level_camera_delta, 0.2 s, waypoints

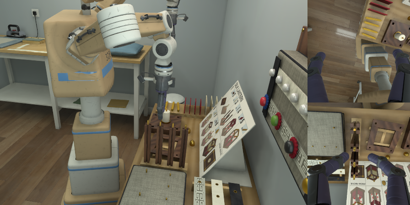R 42 418 791, 0 100 1, 17 -1 99, 36, tips 0 -27 146, 0 25 147. L 100 287 1370, 0 100 0, 15 0 -99, 126, tips 0 75 146, 0 -74 147. Base. Camera 668, 1 43 90, 100 -3 0

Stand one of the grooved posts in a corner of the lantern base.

R498510489499500500501t500500500i500500500 L501500500 B500500500
